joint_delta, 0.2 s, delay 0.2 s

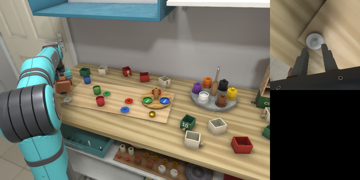R joints -22 5 97 0 78 165, 663 241 71, 0 0 -100, 59 -80 0, 28. Camera -154 -244 641, 82 10 -57, 8 -100 -6

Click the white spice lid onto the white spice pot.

R500502514500483500500
